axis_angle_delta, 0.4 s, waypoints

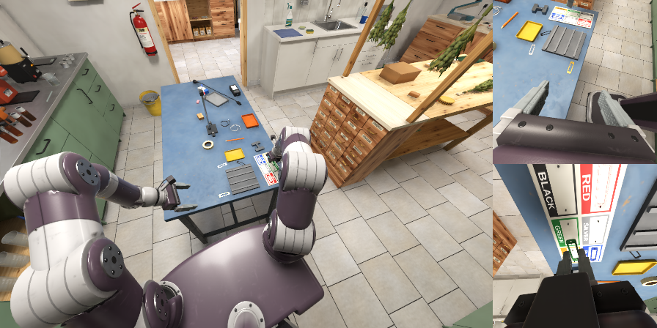R 492 -451 62, 35 -6 -93, 3 100 -5, 16. L 404 42 183, 6 -68 -73, -100 0 -8, 94. Camera 9 -35 849, 53 -27 -80, -45 -89 0

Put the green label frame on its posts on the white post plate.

right position: -0.8 -0.9 -2.3; rotation: 0.30 -0.12 -0.95 5.6; gripper: 1.2
left position: 0.0 0.0 0.0; rotation: -0.20 -0.94 0.26 0.1
